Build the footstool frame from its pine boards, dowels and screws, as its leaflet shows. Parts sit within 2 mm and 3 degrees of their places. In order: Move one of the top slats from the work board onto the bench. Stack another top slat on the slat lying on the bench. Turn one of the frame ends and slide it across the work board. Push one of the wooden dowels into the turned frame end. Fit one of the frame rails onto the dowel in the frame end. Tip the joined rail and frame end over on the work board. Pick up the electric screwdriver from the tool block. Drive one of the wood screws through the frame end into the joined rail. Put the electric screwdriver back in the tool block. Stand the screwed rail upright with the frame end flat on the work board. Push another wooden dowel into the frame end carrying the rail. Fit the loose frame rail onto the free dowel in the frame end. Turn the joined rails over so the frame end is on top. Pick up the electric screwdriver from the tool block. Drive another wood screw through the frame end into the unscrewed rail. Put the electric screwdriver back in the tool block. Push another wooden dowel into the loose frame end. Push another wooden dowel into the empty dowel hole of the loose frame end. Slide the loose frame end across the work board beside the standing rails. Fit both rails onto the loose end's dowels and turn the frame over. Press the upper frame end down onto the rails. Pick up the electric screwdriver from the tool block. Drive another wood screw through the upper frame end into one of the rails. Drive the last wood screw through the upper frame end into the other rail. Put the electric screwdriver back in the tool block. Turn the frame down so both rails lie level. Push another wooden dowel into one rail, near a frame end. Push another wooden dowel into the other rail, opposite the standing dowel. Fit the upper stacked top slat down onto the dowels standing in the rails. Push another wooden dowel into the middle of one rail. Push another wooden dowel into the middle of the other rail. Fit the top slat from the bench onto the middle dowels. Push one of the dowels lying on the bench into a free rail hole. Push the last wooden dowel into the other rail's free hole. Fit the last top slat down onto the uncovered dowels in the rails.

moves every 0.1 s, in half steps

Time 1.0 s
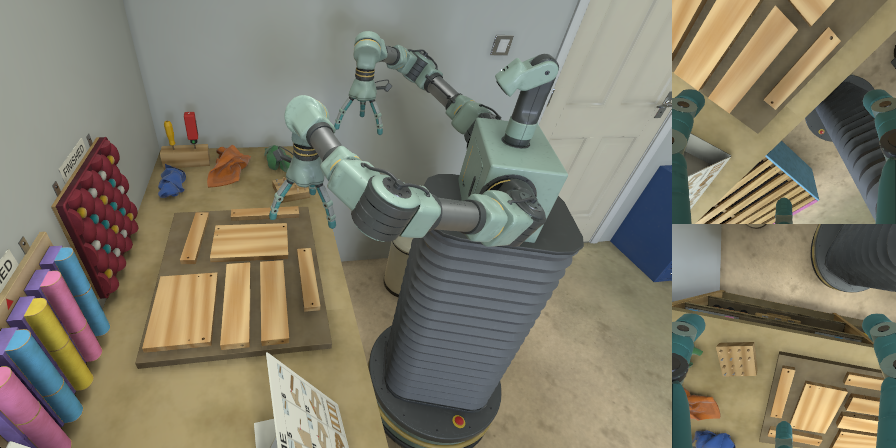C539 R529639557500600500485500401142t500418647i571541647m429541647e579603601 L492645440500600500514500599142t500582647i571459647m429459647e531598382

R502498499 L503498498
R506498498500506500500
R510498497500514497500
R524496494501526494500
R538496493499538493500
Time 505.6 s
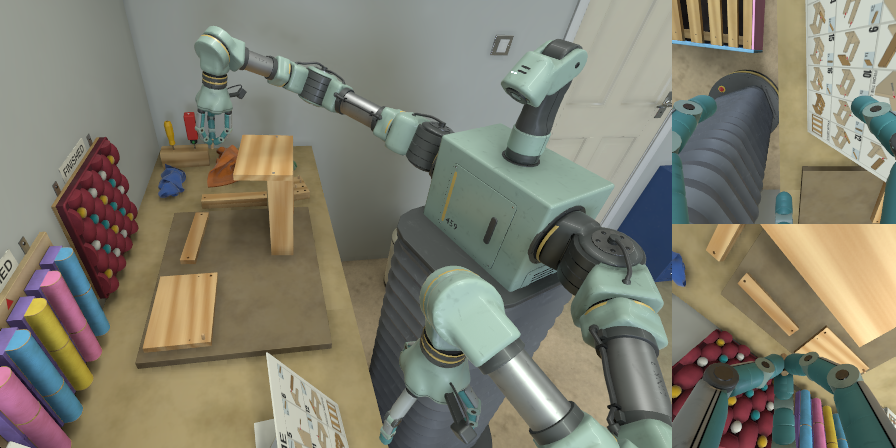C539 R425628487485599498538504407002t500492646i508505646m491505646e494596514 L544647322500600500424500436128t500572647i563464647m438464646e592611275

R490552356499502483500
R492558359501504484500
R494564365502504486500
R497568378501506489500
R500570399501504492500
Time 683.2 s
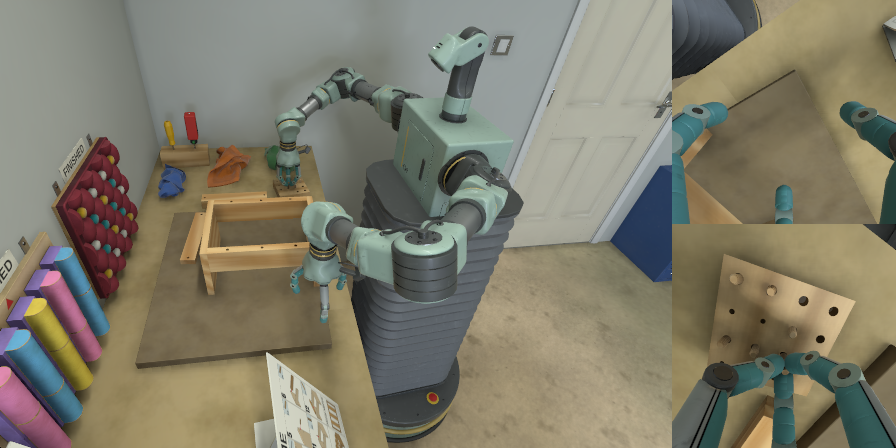C539 R467710571500600501517501401002t500492646i509505646m492505646e518625612 L504685406500600500517500401108t500562647i553468647m446469647e543601352

R502474499
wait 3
R503496500
hold
R503494498
R502480493
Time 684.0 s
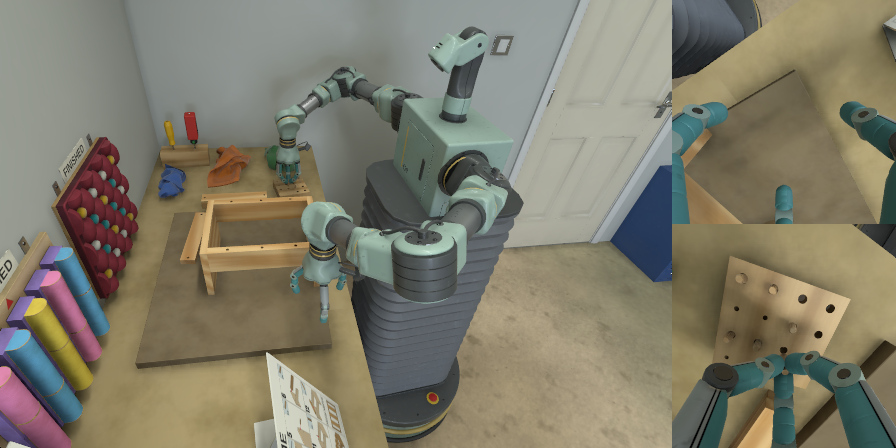C539 R467708571500600501517501401002t500492646i509505646m492505646e519624612 L504685406500600500517500401108t500562647i553468647m446469647e543601352

R499460486
R495436464
R489422437
R485416405
R480418386
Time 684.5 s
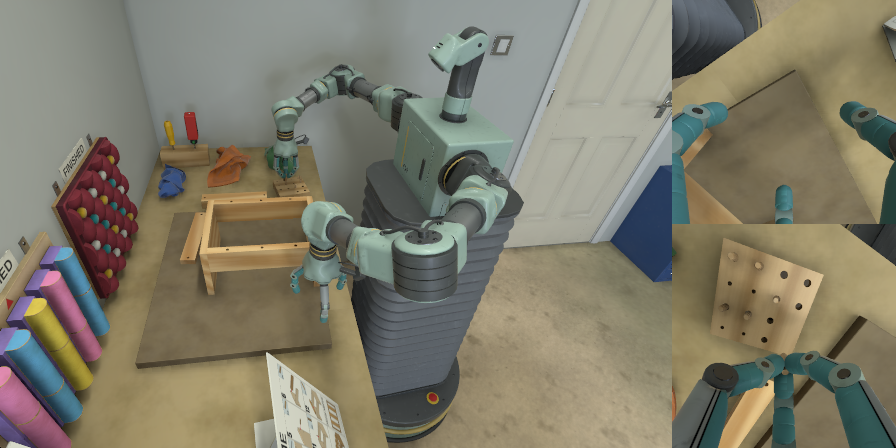C539 R465695562500600500517500401002t500492646i509505646m492505646e514622610 L504685406500600500517500401108t500562647i553468647m446469647e543601352

R478422373e410478433
R475428367e407474420
R476434364e407472410 Le498496501
R477438363e411476405
R477442363e415474394
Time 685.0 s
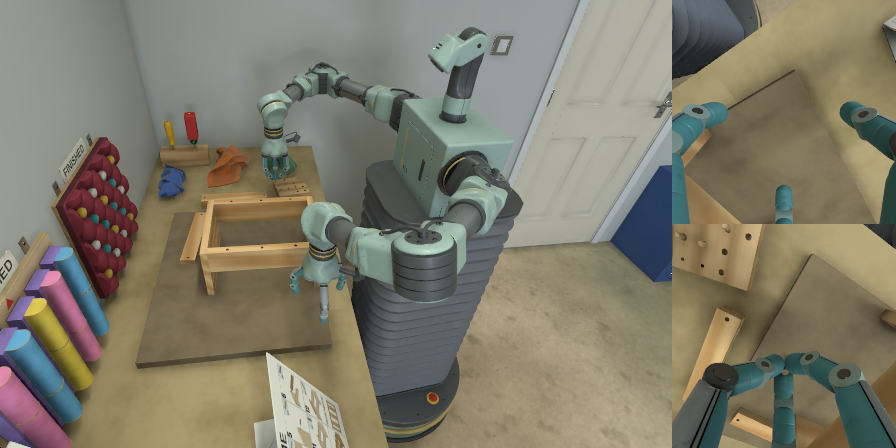C539 R460680533500600501517501401002t500492646i509505646m492505646e495616593 L504685405500600500517500401108t500562647i553468647m446469647e543601352

R476446362
R475450360i486493491
R475450360
R475452360
R475458360m515492491
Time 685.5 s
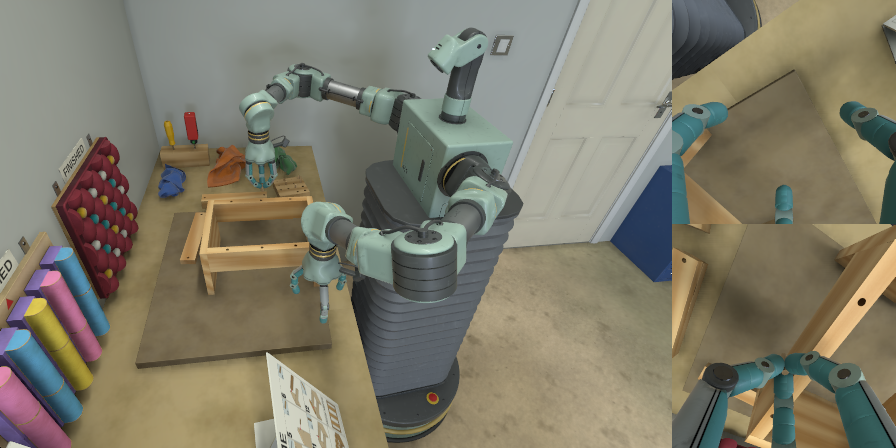C539 R454669502500600501517501401002t500492646i508505646m491505646e480610567 L504685405500600500517500401108t500562647i553468647m446469647e543601352

R476460359
R475462357
R475466357
R474472358
R474478358
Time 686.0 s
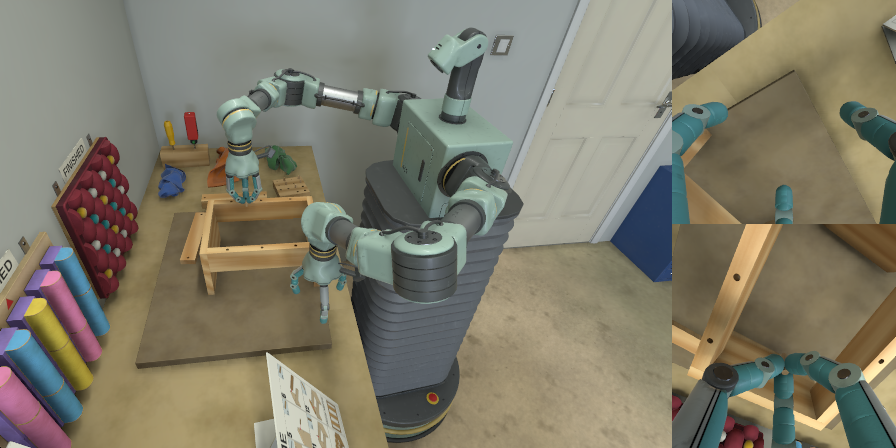C539 R447662470501600501517501401002t500492646i508505646m491505646e474605535 L504685405500600500517500401108t500562647i553468647m446469647e543601352

R475484360
R477496366
R478508380
R483524409
R489536440
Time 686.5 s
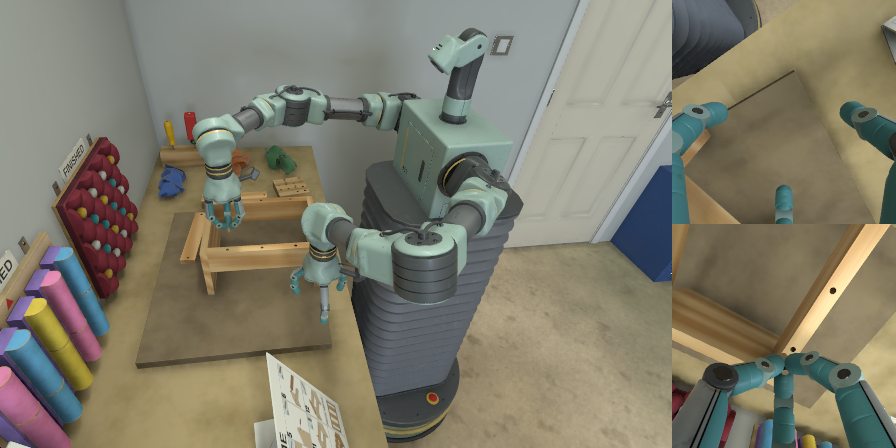C539 R442662441501600501517501401002t500492646i508505646m491505646e480605500 L504685405500600500517500401108t500562647i553468647m446469647e543601352

R495542474
R499540493
R501528504
hold
hold
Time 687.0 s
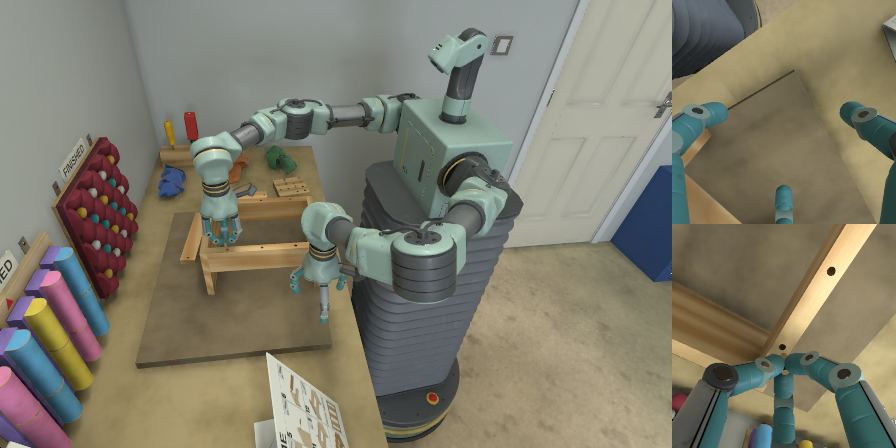C539 R441670437500600501517501401002t500492646i508505646m491505646e481611495 L504685405500600500517500401108t500562647i553468647m446469647e543601352

hold
hold
hold
hold
R505498509
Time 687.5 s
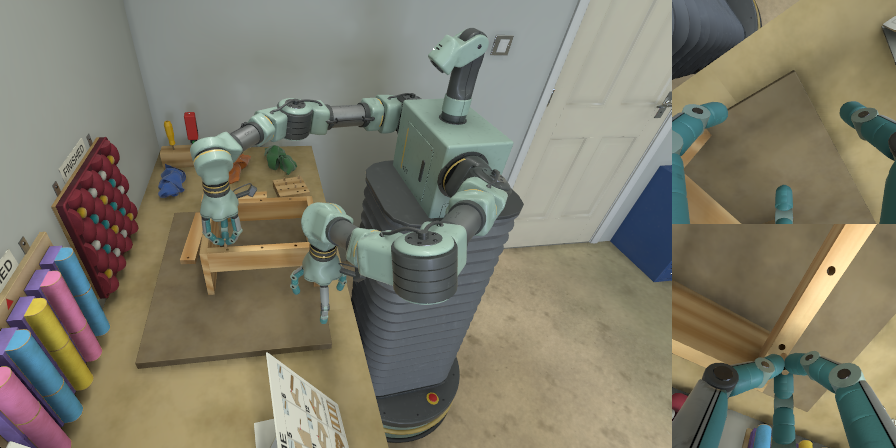C539 R441670437500600501517501401002t500492646i508505646m491505646e481611495 L504685405500600500517500401108t500562647i553468647m446469647e543601352

hold
hold
hold
R505500506
R506502508498500501500
R506506508
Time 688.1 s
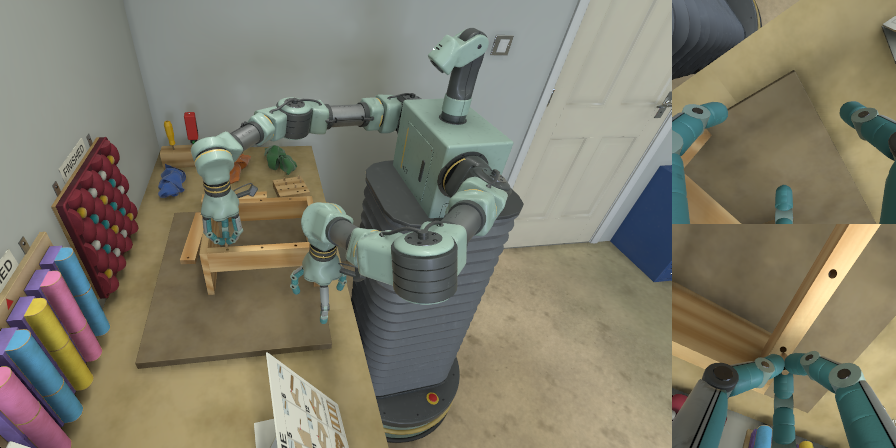C539 R441670438500600501517501401002t500492646i508505646m491505646e481611497 L504685405500600500517500401108t500562647i553468647m446469647e543601352

R505508506
R504510505
R502512503
R502514503
R502514503
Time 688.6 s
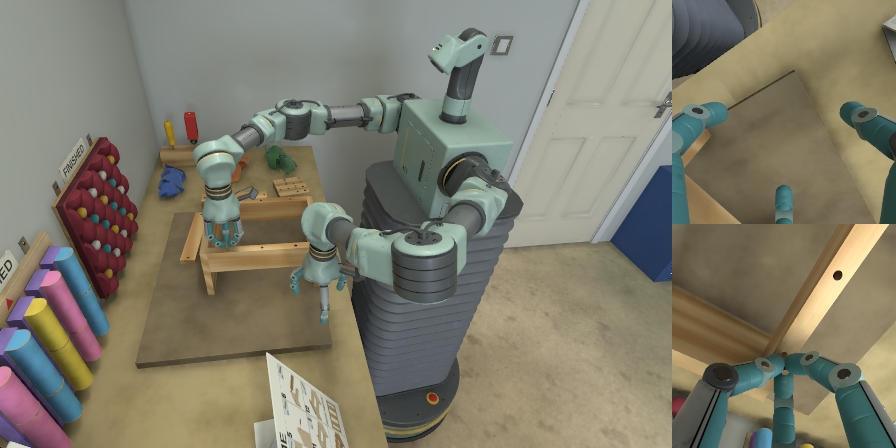C539 R441673438500600500517500401002t500492646i508505646m491505646e480613498 L504685405500600500517500401108t500562647i553468647m446469647e543601352

hold
R505506504
R505504504
hold
Ri487493492m515492490
Rt500508496i490495495m512494493
R505500504t500503499i497498498m504498498
R505496504t500499500i501500500m499500500
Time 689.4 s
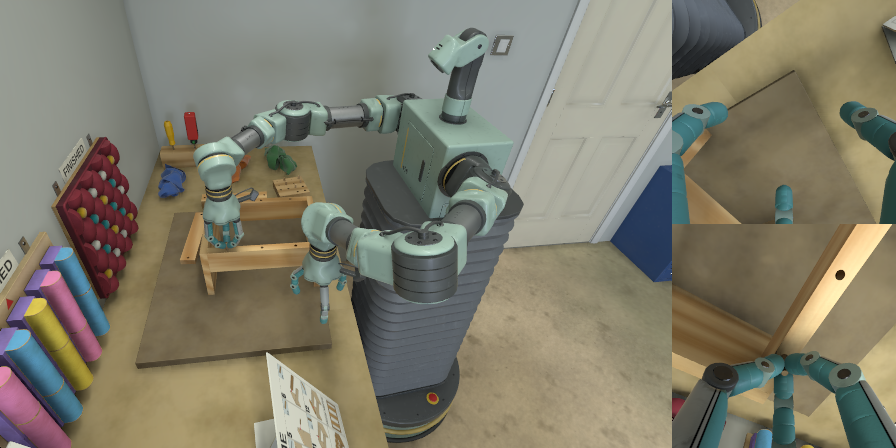C539 R441673438499600500517500401003t500491646i508505646m491505646e480613498 L504685405500600500517500401108t500562647i553468647m446469647e543601352

R505484504t500498500i502501500m498501500
R505474504t500497500i503502500m497501500
R506466501t500496500i503502500m497502500
R505470496t500495500i504502500m496503500
R506480488t500495500
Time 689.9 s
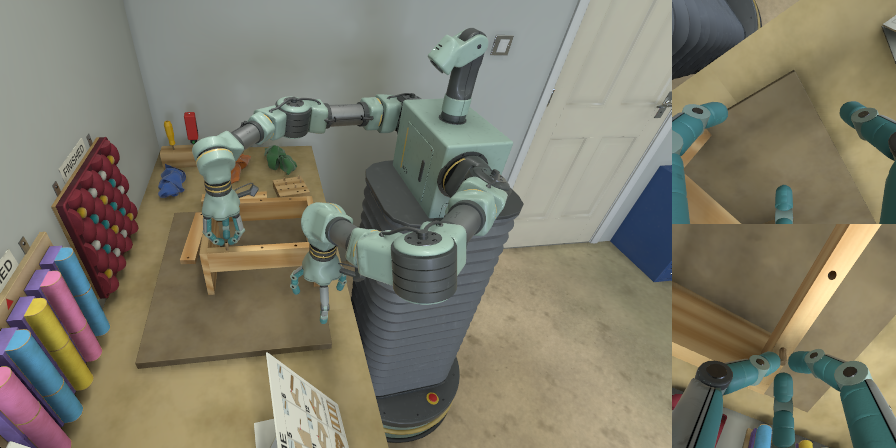C539 R441669438500600500517500401012t500486646i512507646m487507647e480610497 L504685405500600500517500401108t500562647i553468647m446469647e543601352

R507490482i502501501
R506496485
R505498491
R504504499i501501500
R504512502
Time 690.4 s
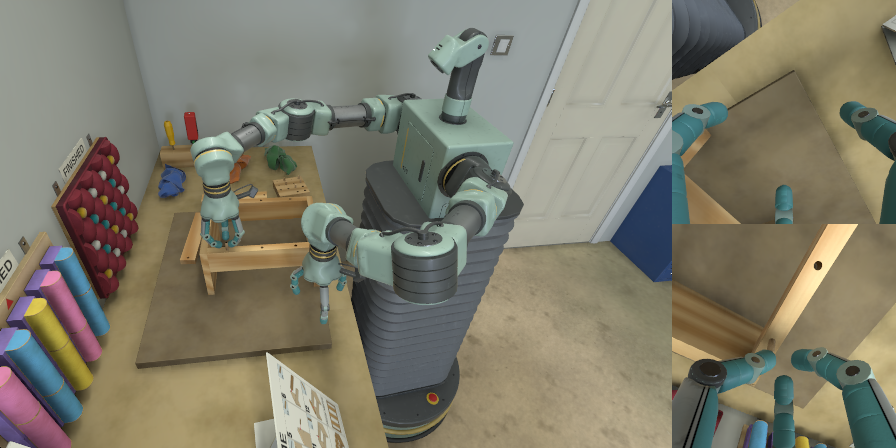C539 R442668434500600500517500401017t500483646i514508647m485508647e483610493 L504685405500600500517500401108t500562647i553468647m446469647e543601352

R505520506
R505524509
R505528509
R506536508t500498502
R508540507t500496503
